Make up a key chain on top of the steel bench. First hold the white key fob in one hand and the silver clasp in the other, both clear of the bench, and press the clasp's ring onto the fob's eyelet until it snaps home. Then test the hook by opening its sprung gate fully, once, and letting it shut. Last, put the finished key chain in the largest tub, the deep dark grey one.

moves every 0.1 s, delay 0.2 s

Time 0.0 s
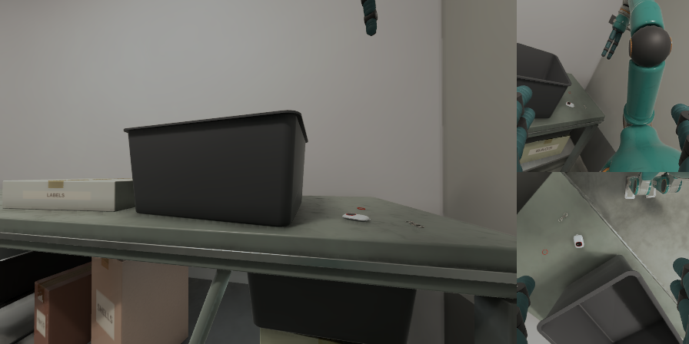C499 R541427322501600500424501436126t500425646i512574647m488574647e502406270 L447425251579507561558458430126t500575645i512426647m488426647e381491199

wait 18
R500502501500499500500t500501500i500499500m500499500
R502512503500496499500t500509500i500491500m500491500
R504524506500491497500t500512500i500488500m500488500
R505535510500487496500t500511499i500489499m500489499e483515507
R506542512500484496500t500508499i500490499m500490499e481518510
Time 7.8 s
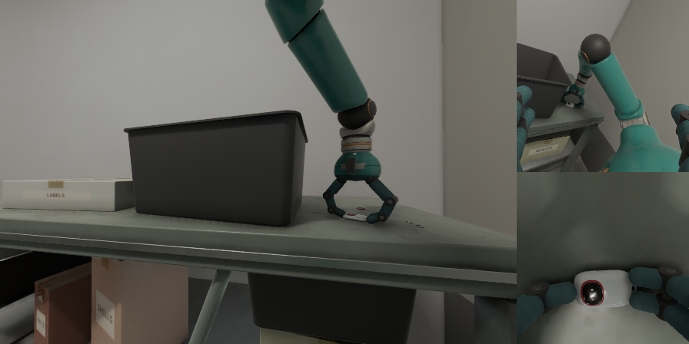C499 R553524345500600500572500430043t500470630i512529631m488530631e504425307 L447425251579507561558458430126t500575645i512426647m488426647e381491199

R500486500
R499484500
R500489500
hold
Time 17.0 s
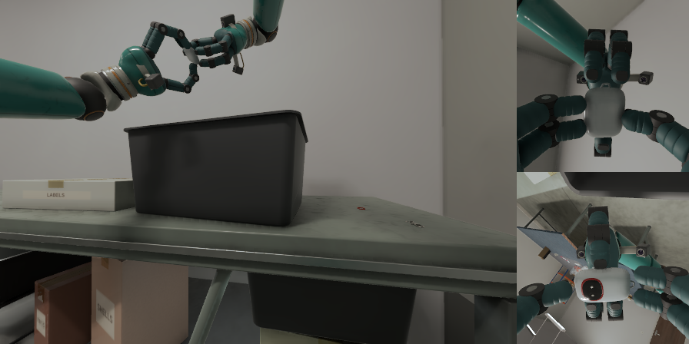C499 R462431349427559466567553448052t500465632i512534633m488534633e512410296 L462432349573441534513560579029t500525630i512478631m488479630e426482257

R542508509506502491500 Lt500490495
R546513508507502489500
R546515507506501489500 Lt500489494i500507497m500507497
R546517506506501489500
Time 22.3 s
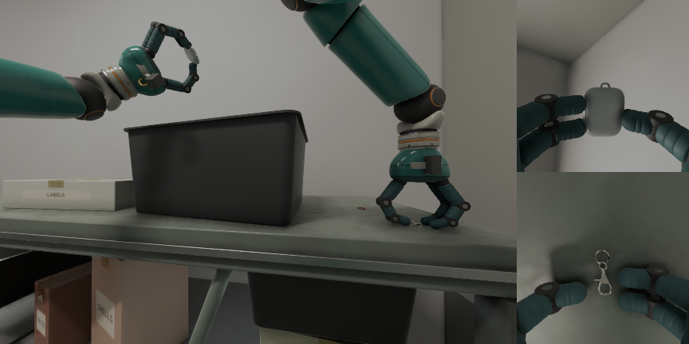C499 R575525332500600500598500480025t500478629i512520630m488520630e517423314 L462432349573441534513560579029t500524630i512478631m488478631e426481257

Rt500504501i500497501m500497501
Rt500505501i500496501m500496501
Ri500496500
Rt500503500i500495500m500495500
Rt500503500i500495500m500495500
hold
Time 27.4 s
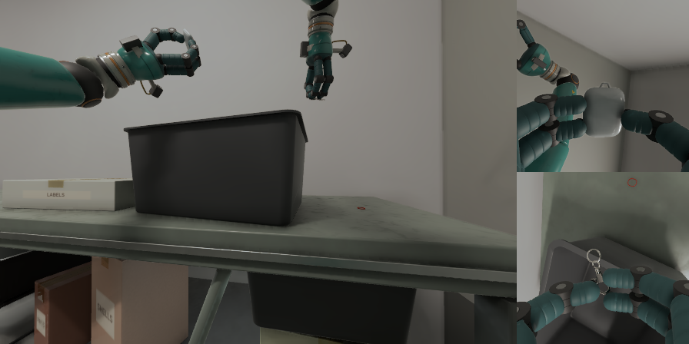C499 R537446369501595532505532405002t500489630i512508631m488508631e496423296 L462426348573441534434427516029t500524630i512478631m488478631e428483258

R463477509505517507500 L500500500523481510500
R462479507505517508500 L500500500523482510500
R461480506505518508500 L501501501521482511500
R460482505505518508500 L504501503514485510500
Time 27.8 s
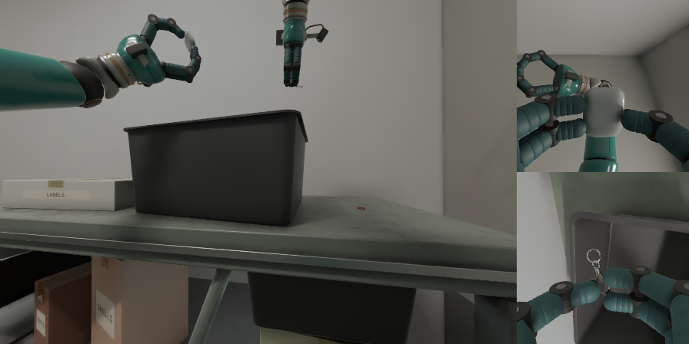C499 R521435374501592538478538410002t500489630i512508631m488508631e495423295 L462426348573441534448419472029t500524630i512478631m488478631e430484258

R458485504504517509500 L507501506505489508500
R457487503505516509500 L511503509501489510500
R458488502505516509500 L514505512501488512500
R457490500505517509500 L516508514501487513500
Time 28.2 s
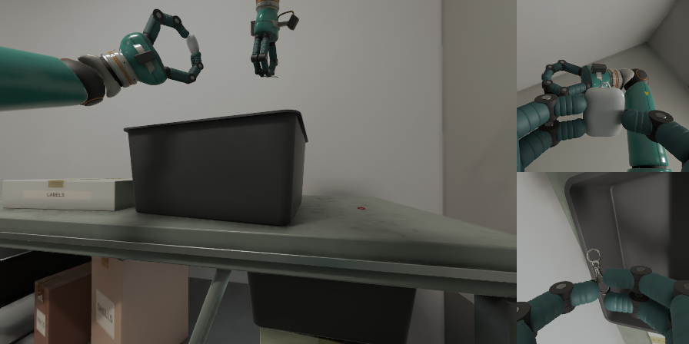C499 R504427377501589545451540422002t500489630i512508631m488508631e494424294 L463426350574444538468422446029t500524630i512478631m488478631e430485258

R457492499504517510500 L518509515501487513500
R456494498505516510500 L520512516501488514500
R457496497505515510500 L520513516501489514500
R459500495504512508500 L516512513501491511500
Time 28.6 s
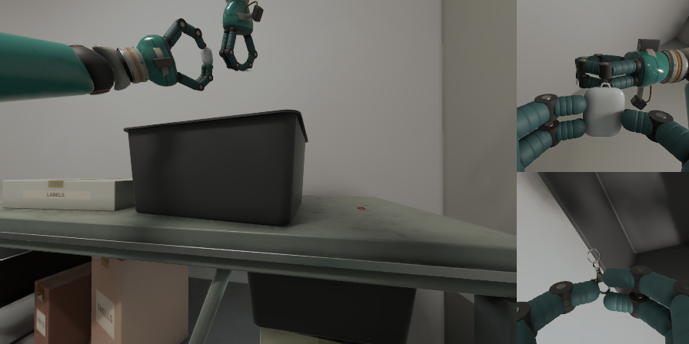C499 R485423377502586551429537440002t500489630i512508631m488508631e493424294 L470430356575457551494419441029t500524630i512478631m488478631e429485258

R463504492502509506500 L512509510501493508500
R475509490501505504500 L507505506500496505500
R489512489
R497509492
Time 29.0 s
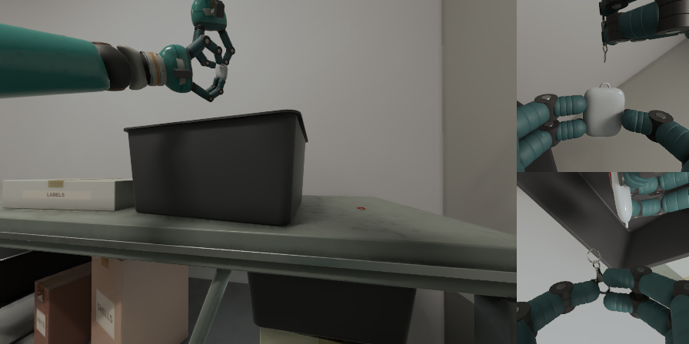C499 R467422375502583556416531456002t500489630i512508631m488508631e493425295 L478435362573469560516422440029t500524630i512478631m488478631e430484258

hold
hold
hold
R503501499496504498500
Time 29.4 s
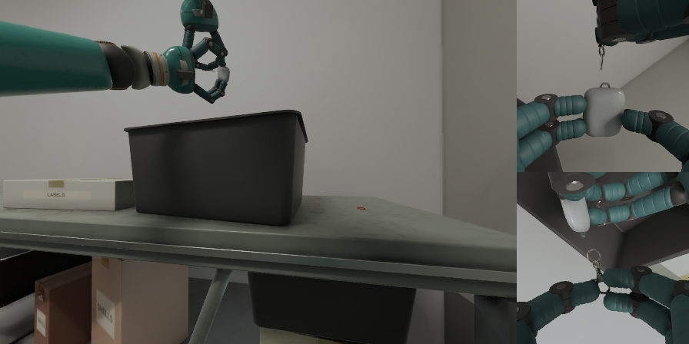C499 R464426372501583556415530457002t500489630i512508631m488508631e488428290 L478436362573470561518422440029t500524630i512478631m488478631e430483258

R506502499492507497500
R507501500494505498500
hold
L500500499
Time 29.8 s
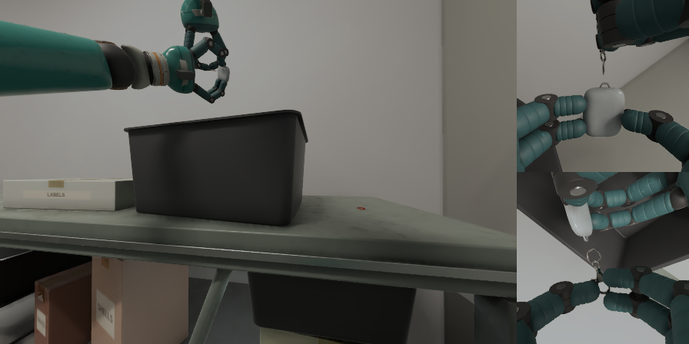C499 R466426372506586551413530460002t500489630i512508631m488508631e492426295 L478436362573470561518422440029t500524630i512478631m488478631e430483258

hold
hold
hold
R500501499
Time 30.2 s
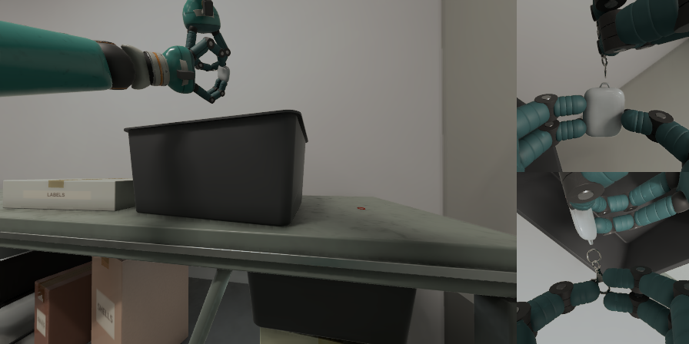C499 R467426372507587549413529461002t500489630i512508631m488508631e494425296 L478436362573470561518422440029t500524630i512478631m488478631e430484258

R500501498
hold
hold
hold
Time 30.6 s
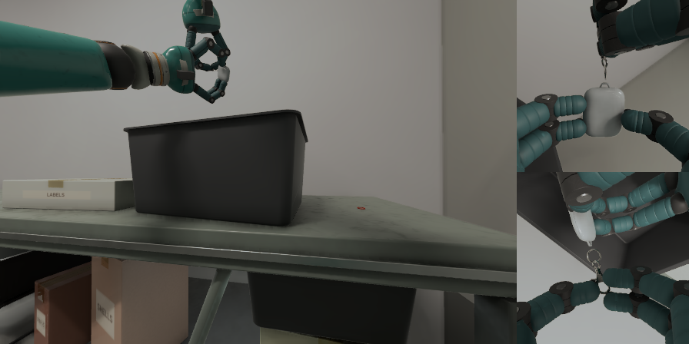C499 R467427371507587549413529461002t500489630i512508631m488508631e493426295 L478436362573470561518422440029t500524630i512478631m488478631e430484258

hold
hold
R501501499
hold
hold
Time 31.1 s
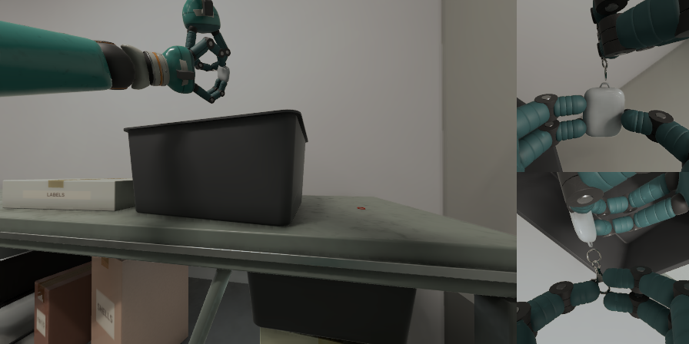C499 R467427371507587549413529461002t500489630i512508631m488508631e493426295 L478436362573470561518422440029t500524630i512478631m488478631e430484258

hold
R501501499
hold
R501501499
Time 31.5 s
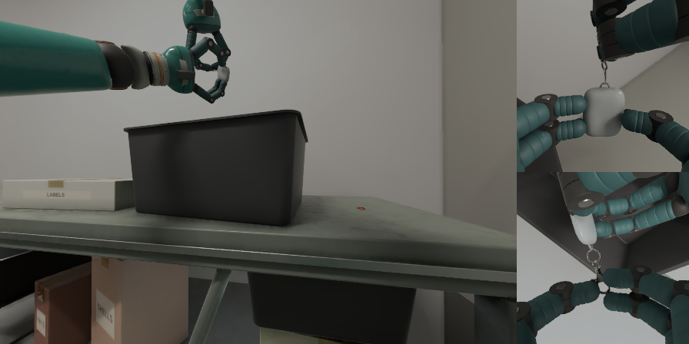C499 R467427371507587549413529461002t500489630i512508631m488508631e492426294 L478436362573470561518422440029t500524630i512478631m488478631e430484258

R502501499
R502501499
R501501499
hold
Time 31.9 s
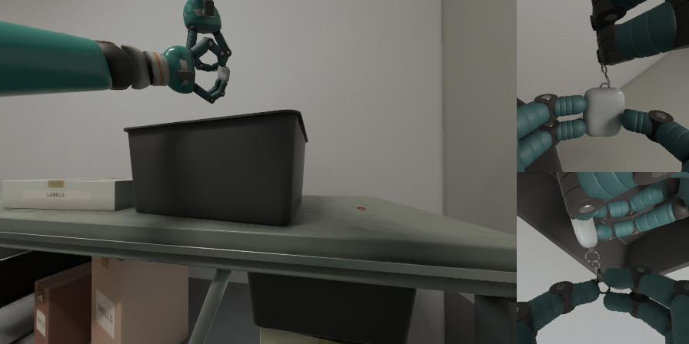C499 R468427371507587549413529461002t500489630i512508631m488508631e491427293 L478436362573470561518422440029t500524630i512478631m488478631e430484258

hold
hold
R499499501
R498498501 L500500500501500500500
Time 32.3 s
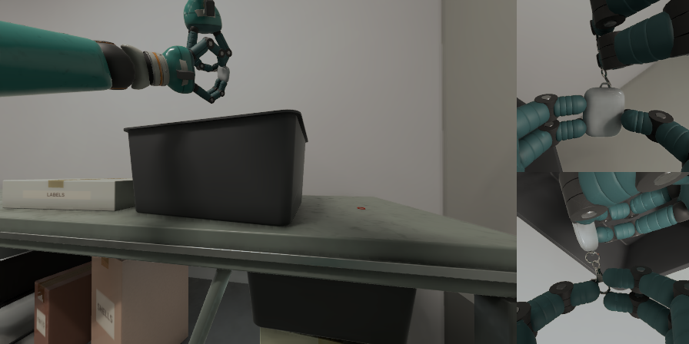C499 R468428370507587549413529461002t500489630i512508631m488508631e490427292 L478436362573470561518422440029t500524630i512478631m488478631e430484258

R498497501 L500500500503499502500
R498497501 L500500500506498505500
L500500500509496508500
R499500500 L501500500510495509500
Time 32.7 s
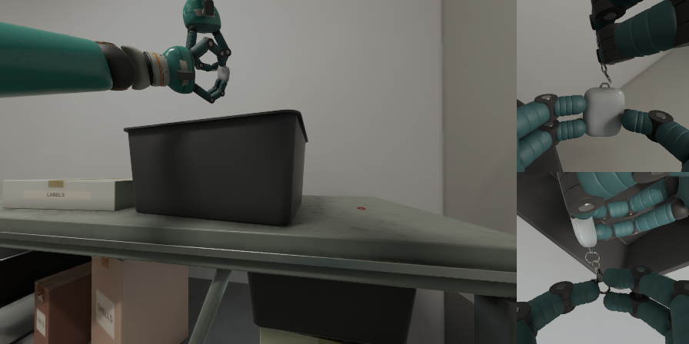C499 R467427371507587549413530461002t500489630i512508631m488508631e491426294 L478436362573470561519423439029t500524630i512478631m488478631e430484258

R499502500 L500500500511495510500
L500500500512496510500
R501501499 L500500500511496509500
R502501499 L500500500508496507500
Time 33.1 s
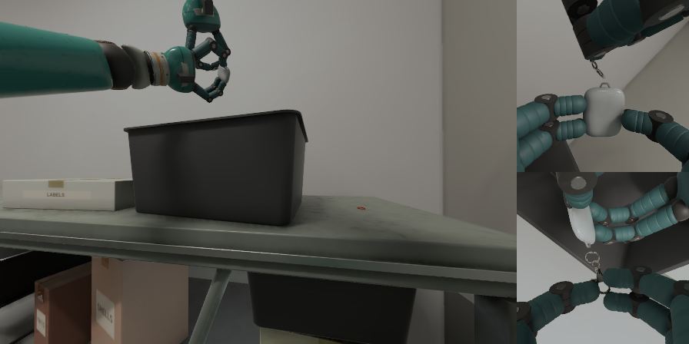C499 R467427371507587549413529461002t500489630i512508631m488508631e492426294 L478436362573470561532436430029t500524630i512478631m488478631e430484258

R501501499 L500500500505498504500
hold
L500500500500500500500
L500500500
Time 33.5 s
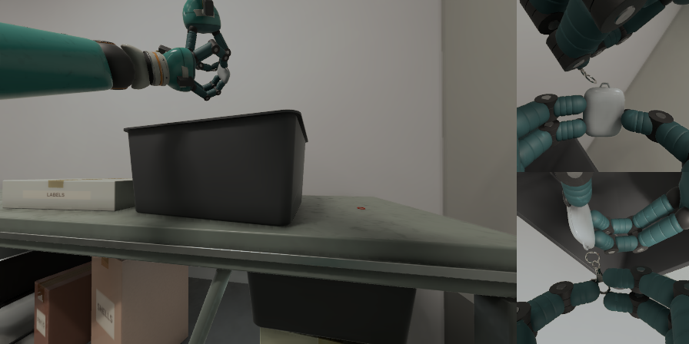C499 R467427371507587549413529461002t500489630i512508631m488508631e491427293 L478436362573470561542449425029t500524630i512478631m488478631e431484259

hold
R501500499
R501501499
R501501499
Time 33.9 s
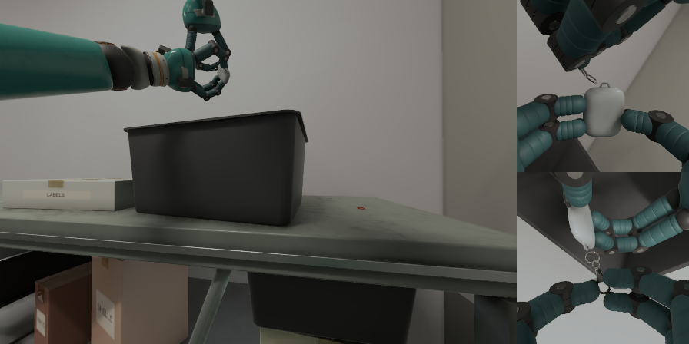C499 R467427371507587549413529461002t500489630i512508631m488508631e491427293 L478436362573470561542449425029t500524630i512478631m488478631e431484258

R501501499
hold
hold
hold
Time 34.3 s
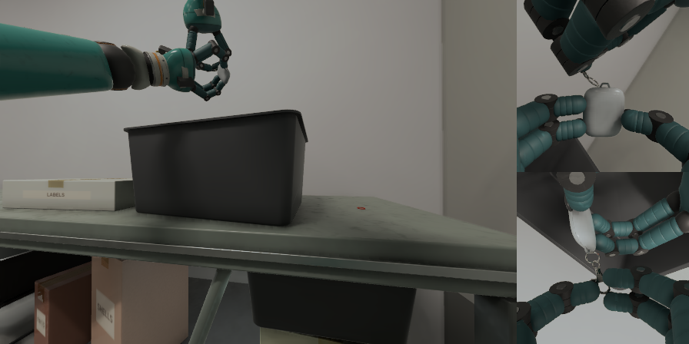C499 R468428370507587549413529461002t500489630i512508631m488508631e490427292 L478436362573470561542449425029t500524630i512478631m488478631e431484259

R501500500
R501500499
R501500499
R501500499
R501500499
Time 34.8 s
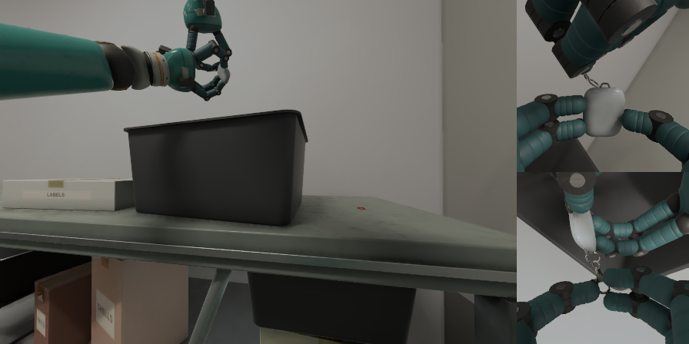C499 R468428370507587549413529461002t500489630i512508631m488508631e489428292 L478436362573470561542449425029t500524630i512478631m488478631e431484258

hold
hold
R500499499
R500498499
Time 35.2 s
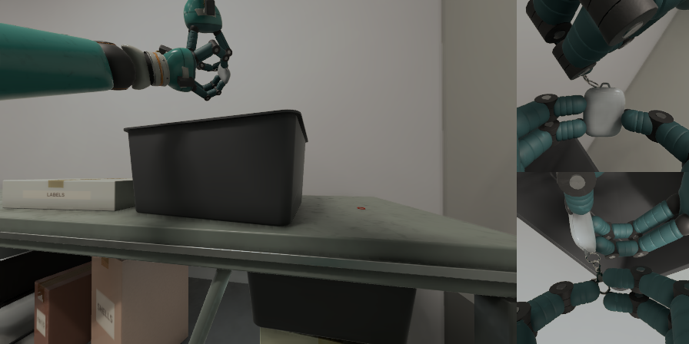C499 R468428370507587549413529461002t500489630i512508631m488507631e489428291 L478436362573470561542449425029t500524630i512478631m488478631e431484259

R501498499
R502499499
hold
hold
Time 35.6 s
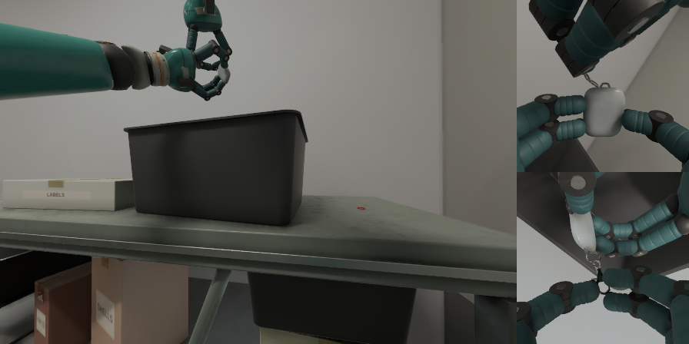C499 R468427369507587549413529461002t500489630i512508631m488507630e489427292 L478436362573470561542449425029t500524630i512478631m488478631e431484259

hold
hold
hold
hold
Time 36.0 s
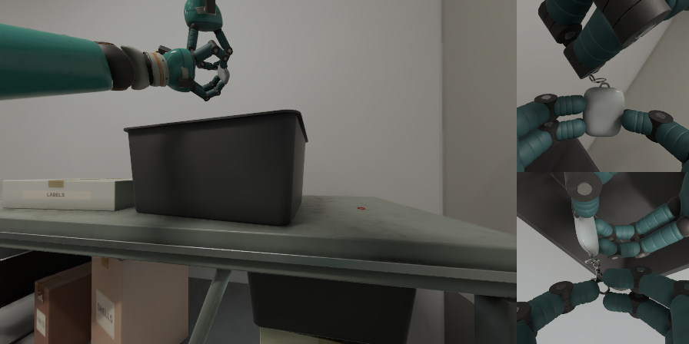C499 R469427369507587549413529461002t500488630i512508630m488507630e489427291 L478436362573470561542449425029t500524629i512478631m488478631e431484258

hold
Rt500506495m500497499
hold
hold
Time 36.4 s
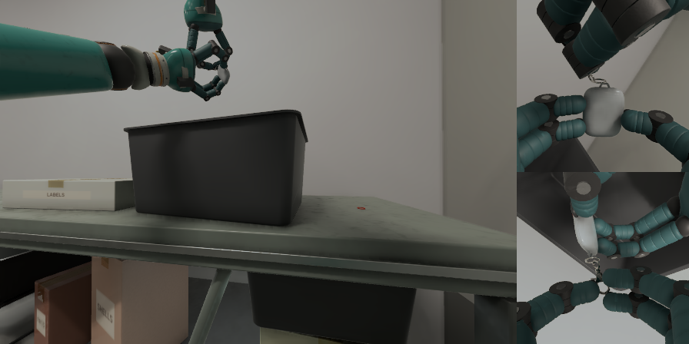C499 R469427369507587549413529461002t500488630i512508630m488507630e489427291 L478436362573470561542449425029t500524629i512478632m488478631e431484258

hold
hold
hold
hold
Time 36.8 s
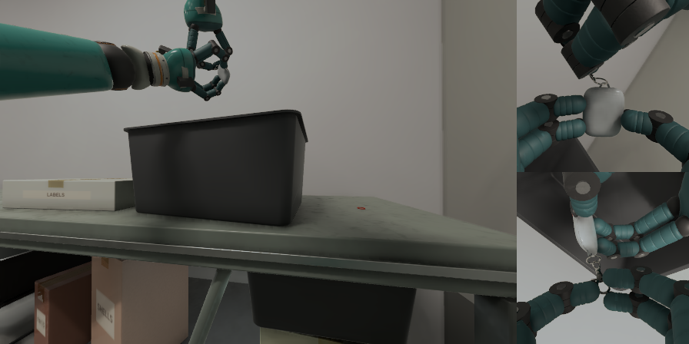C499 R469427369507587549413529461002t500489629i512508631m488508631e489427291 L478436362573470561542449425029t500524629i512478632m488478631e431484259

R499499500 L501500499497502497500t500489494m500509497
R499500501 L502499498494505493500
R500501502 L503499497492507491500
R500503502 L503499497491508489500
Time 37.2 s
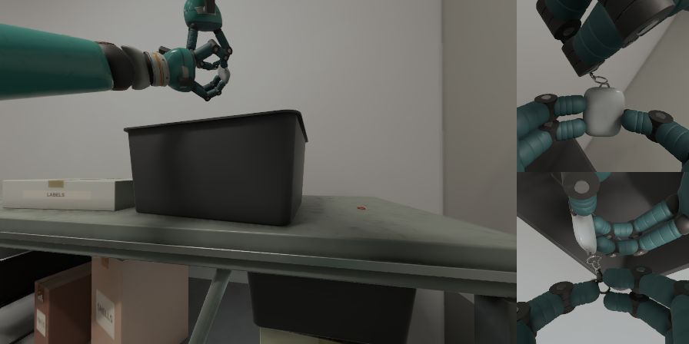C499 R468427369507587549413529461002t500489629i512508631m488508631e489427291 L478436362574469560539446425029t500524629i512478632m488478631e431484259

R501504502 L503499497490508487500
R501505502 L502500497490508487500
R503505501 L502500497491508487500
R504505499 L503499497491508488500
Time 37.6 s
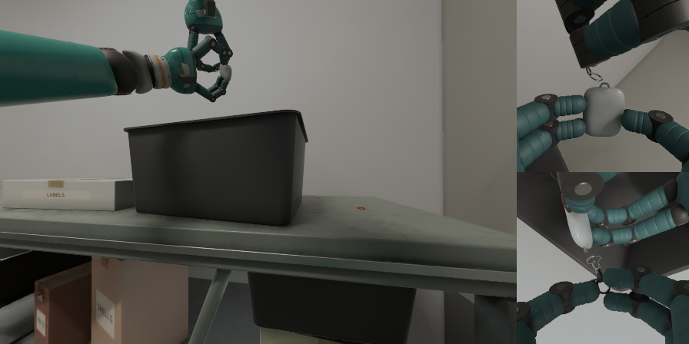C499 R469429370507587549413529461002t500489629i512508631m488508631e489428292 L480435360575465556519430431029t500524629i512478632m488478632e432485259

R504505498 L504499497491507488500
R504504498 L503499497492505490500
R503502498 L501500498495503494500
hold
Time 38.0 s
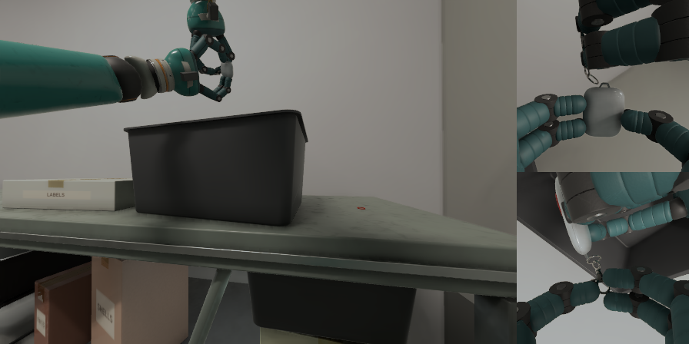C499 R470431370507587549413529461002t500489629i512508631m488508631e486430290 L481435359574459553499420440029t500524629i512478632m488478632e434487259

L500500500
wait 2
R501500500
R501499500
R500498499
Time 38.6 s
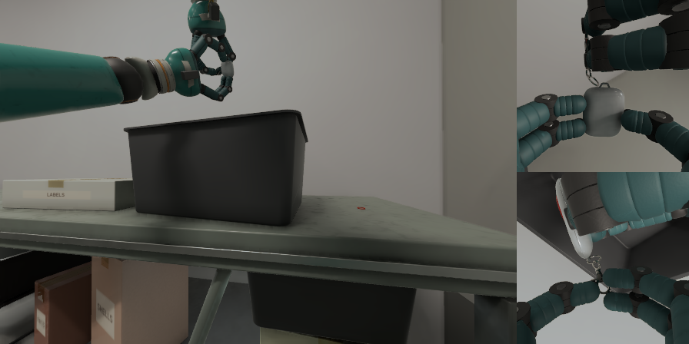C499 R471431369507587549413529461002t500489629i512508631m488508631e485431289 L481434359573458553495418442029t500524629i512478632m488478632e434488259

R499497499
hold
R500498500
R500498500
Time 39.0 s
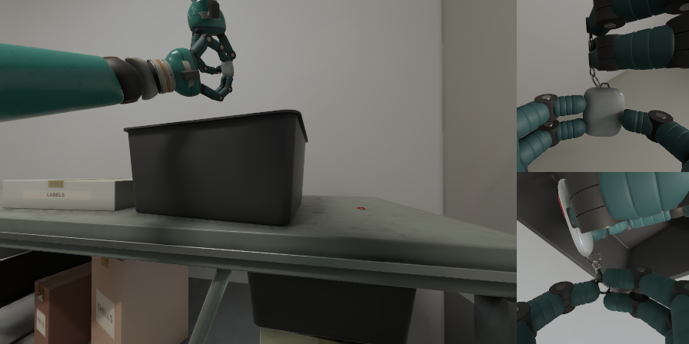C499 R471430369507587549413530461002t500489629i512508631m488508631e486430289 L481434359573458553495418442029t500524629i512478632m488478632e434488259

R500498500
hold
hold
hold
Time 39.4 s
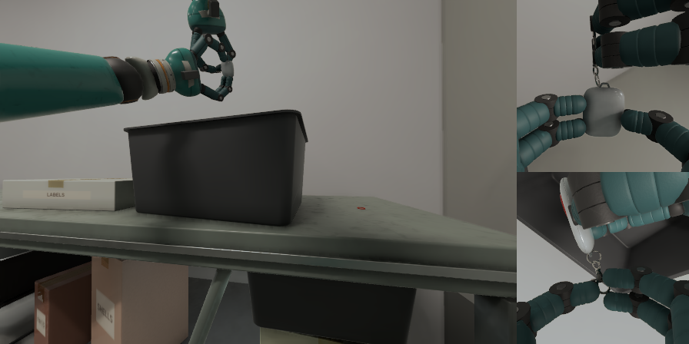C499 R471429369507587549413529461002t500489629i512508631m488508631e486430289 L481434359573458553495418442029t500524629i512478632m488478632e434488259

R500499499
R500498498
R500498498 L501500499
R501499498
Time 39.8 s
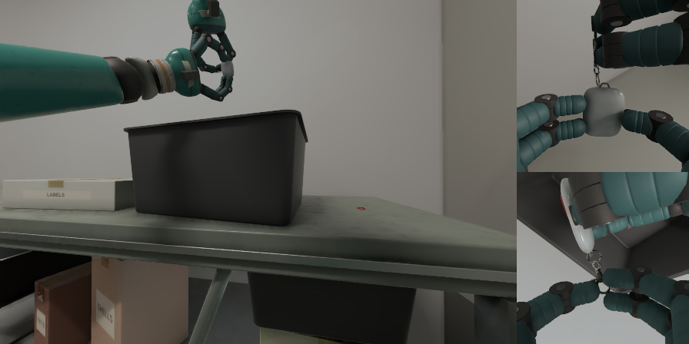C499 R471429369507587549413529461002t500489629i512508631m488508631e486430289 L481434359573458553495418442029t500524629i512478632m488478632e434488259

L501500499
R500499499 L501500499501499501500i500509496m500509496
R499498500 L501500499505497503500
R499497500i500494497m500496498 L500500499508495506500
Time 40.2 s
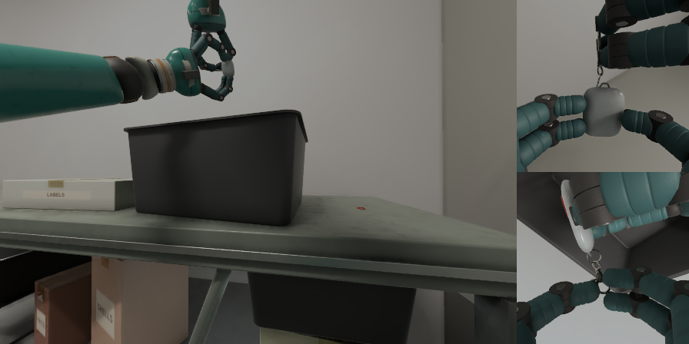C499 R471429368507587549413529461002t500489629i512508631m488508631e486430289 L481434358573458553495418442029t500524629i512478632m488478632e433489259

R500497499 L501500499511494509500
R500497497 L500500499513493510500
R501497496 L501500499514492510500
R501497496 L501500499513492510500
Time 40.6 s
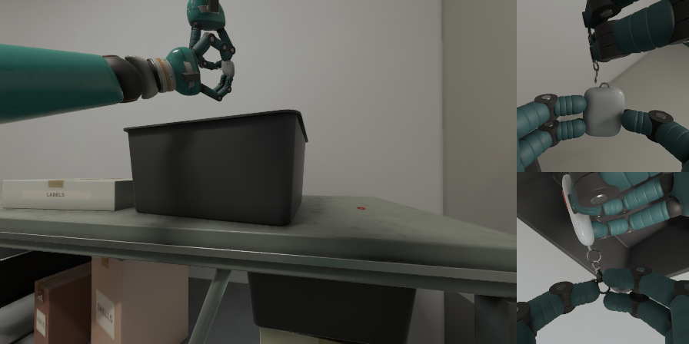C499 R471428368507587549413529461002t500489630i512508631m488508631e487429289 L482435358574458553508427432029t500524629i512478631m488478631e434490258

R501497496 L501500500513492510500
R501498496 L501500500513493510500
R502498496 L501500499513493509500
R502498496 L500500499512493509500
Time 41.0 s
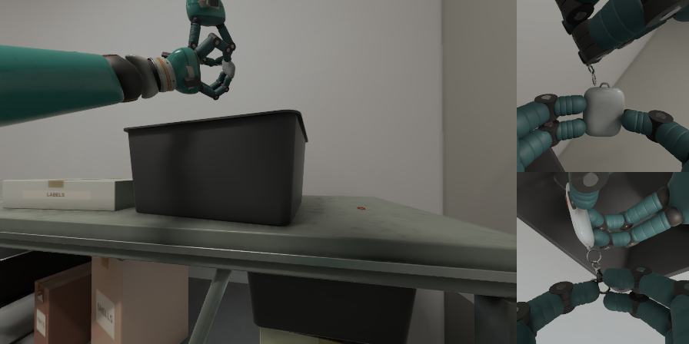C499 R471426366507587549413529461002t500489630i512508631m488508631e487428288 L482435358573458554526445421029t500524629i512478631m488478631e434491259

R502498497 L500500499510494508500
R501498497 L500500499509495506500
L501500500505497503500
hold
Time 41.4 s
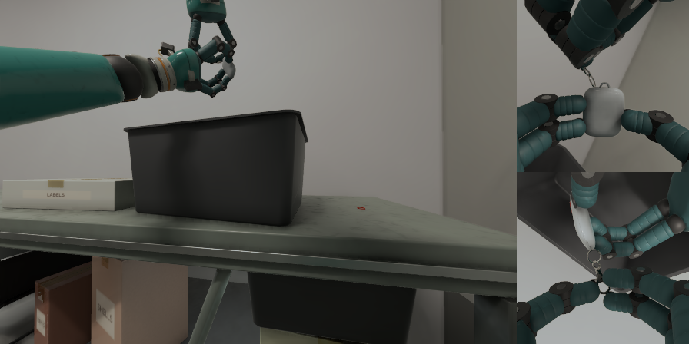C499 R472425365507587549413529461002t500489630i512508631m488508631e486428287 L482434357574458553540463416029t500524629i512478631m488478631e435491259

hold
L500500500500500500500
hold
R501500501
hold
R501500500
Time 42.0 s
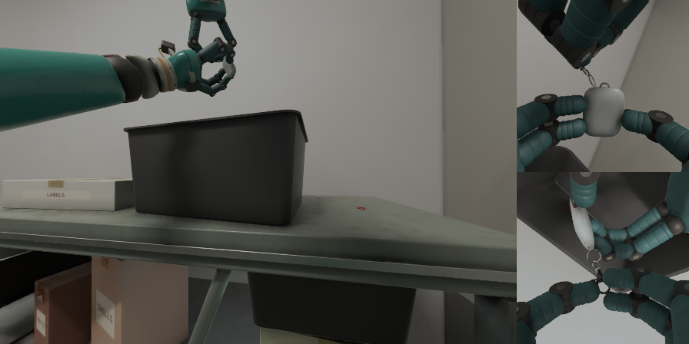C499 R472425364507587549413529461002t500489630i512508631m488508631e486428286 L482434357573458554542466416029t500524629i512478631m488478631e436492259

R501500500
R501501500
R502501500
hold
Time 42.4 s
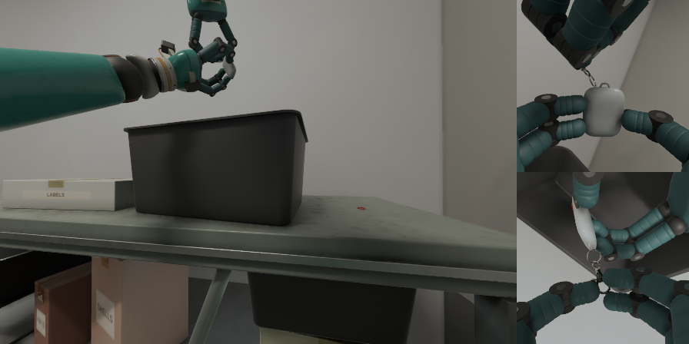C499 R472425364507587549413529461002t500489630i512508631m488508631e486428286 L482435357573458554542466416029t500524629i512478631m488478631e436492259

Lt500490495
hold
hold
R500501499
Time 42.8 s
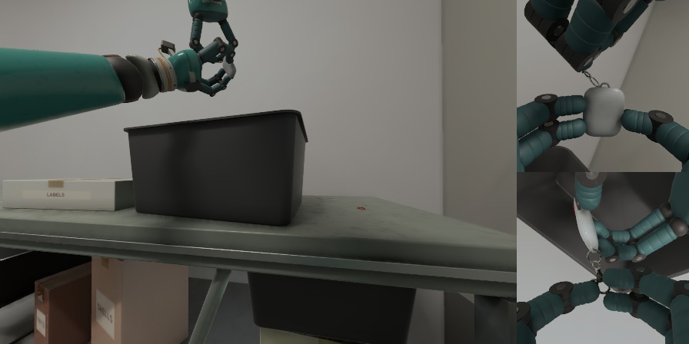C499 R473426364507587549413529461002t500489630i512508631m488508631e486428286 L482435357573458554542466416029t500524630i512478631m488478631e436492259

hold
R501501499
R502501499
hold
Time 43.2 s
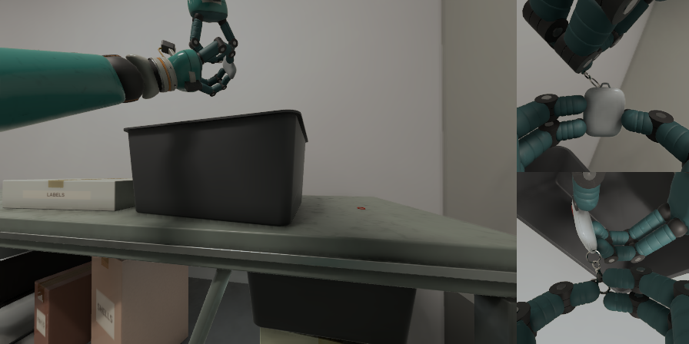C499 R473426364507587549413529461002t500489630i512508631m488508631e485429286 L482434357573458553542466416029t500524630i512478631m488478631e436492259

hold
L498500500500500500500
hold
Rt500505497m500495497
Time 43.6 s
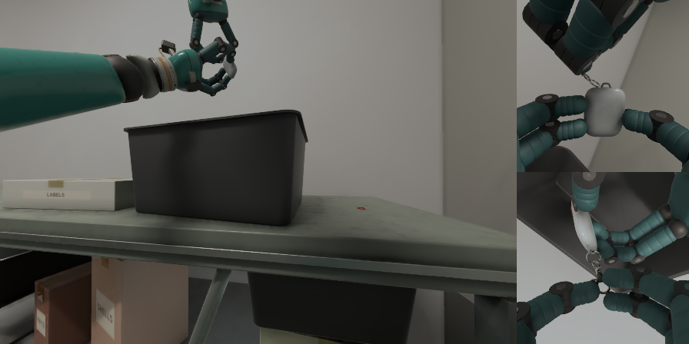C499 R473426364507587549413529461002t500489630i512508631m488508631e485429285 L483434357573458553542466416029t500525630i512479631m488479631e436492259

L499500501
hold
hold
hold
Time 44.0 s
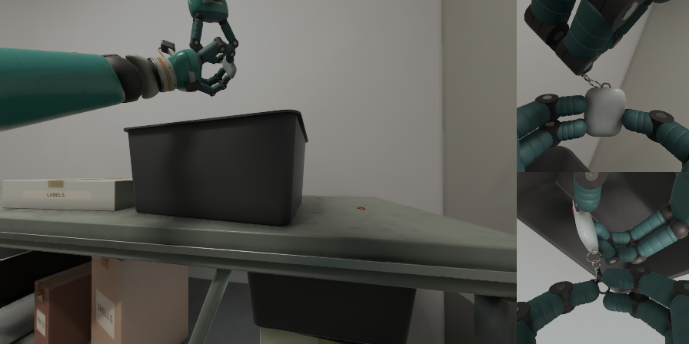C499 R473426364507587549413529461002t500488630i512508631m488507631e485429285 L482435357573458553542466416029t500525630i512479631m488479631e436492259

hold
hold
hold
R500499499
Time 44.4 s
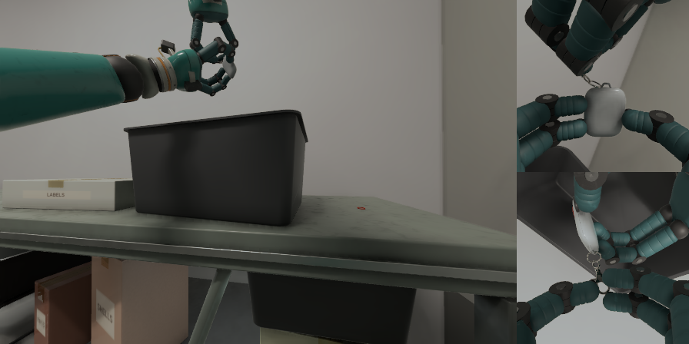C499 R473426364507587549413529461002t500488630i512508631m488507631e485429285 L482434357573458553542466416029t500525630i512479631m488479631e436492259

R499498499
R500498499
R500498499
hold
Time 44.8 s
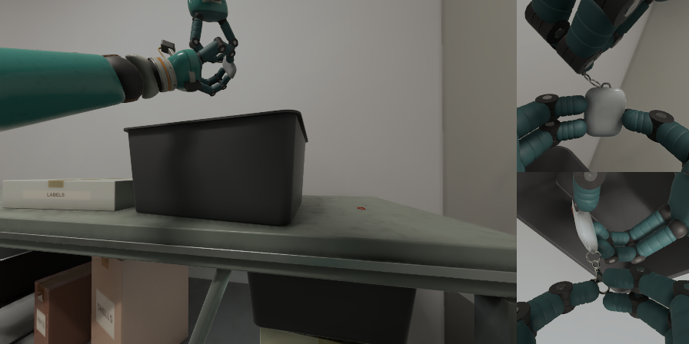C499 R473426364507587549413529461002t500488630i512508631m488507631e485429285 L482434357573458553542466416029t500525630i512479631m488479631e436492259

hold
hold
R501500499
hold
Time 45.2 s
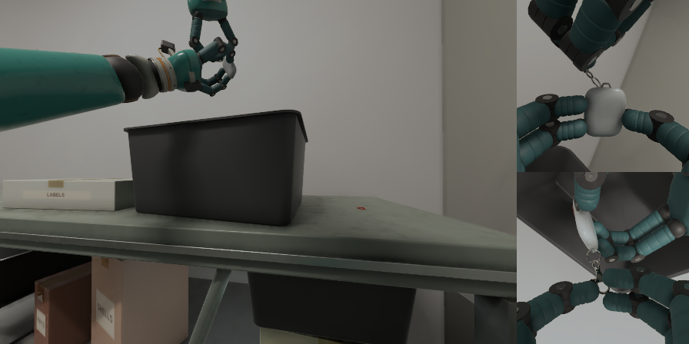C499 R473425364507587549413529461002t500488630i512508631m488507631e486428286 L482435357573458553542466416029t500525630i512479631m488479631e436492259

R501500498
Lt500488494i500507497
R501500499
hold
